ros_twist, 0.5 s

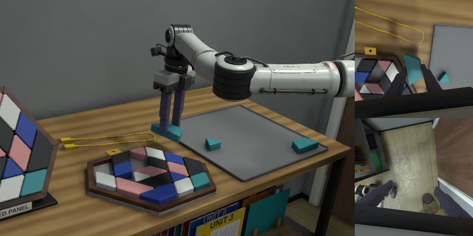R 483 -473 226, 0 0 -100, 0 -100 0, 128. L 418 547 84, 0 -1 -100, 51 -86 0, 46. Base. Camera -821 1101 692, 83 -39 -39, -37 -92 11

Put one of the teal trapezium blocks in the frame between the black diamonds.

right_twist: {linear: {x: 0.000, y: 0.000, z: 0.000}, angular: {x: 0.00, y: 0.00, z: 0.00}}
right_gripper: {position: 0.128}
left_twist: {linear: {x: -0.099, y: 0.124, z: -0.001}, angular: {x: -0.01, y: -0.01, z: -0.72}}
left_gripper: {position: 0.036}
cmd_vel: {linear: {x: 0.000, y: 0.000}, angular: {z: 0.000}}
